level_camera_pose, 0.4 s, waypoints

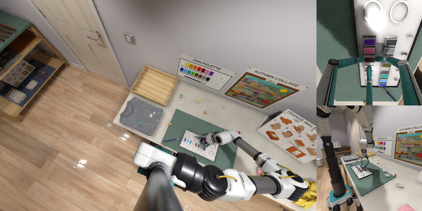R 357 1198 153, -22 97 10, -80 -12 -59, 26, tips 0 -21 199, 19 12 200, -12 7 197. Base. Camera 2039, -1 93 36, 100 1 0
R589800288478597510420488441026t500500500i500500500m500500500 B500500500

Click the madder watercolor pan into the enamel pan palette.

R589801289479597510420489441026t500499500i501500500m500499500
